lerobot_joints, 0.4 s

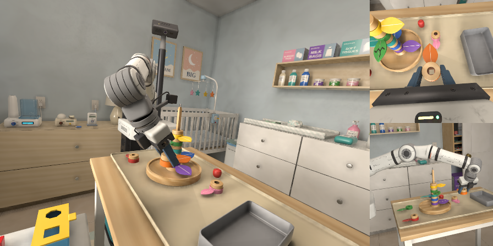R joints 28 65 44 31 90 56, 713 -214 143, -1 58 -82, 100 1 0, 45. Torso joints 487. Base. Camera 1093 -462 320, -78 60 -16, 59 80 10
{"j1.pos": 28.0, "j2.pos": 65.4, "j3.pos": 43.7, "j4.pos": 30.7, "j5.pos": 90.0, "j6.pos": 56.1, "grip.pos": 41, "t1.pos": 486.6, "forward.pos": 0.0, "left.pos": 0.0, "turn_left.pos": 0.0}

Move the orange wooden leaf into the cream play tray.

{"j1.pos": 28.1, "j2.pos": 74.9, "j3.pos": 40.5, "j4.pos": 30.8, "j5.pos": 84.4, "j6.pos": 52.9, "grip.pos": 32, "t1.pos": 486.7, "forward.pos": 0.1, "left.pos": 0.0, "turn_left.pos": 0.0}
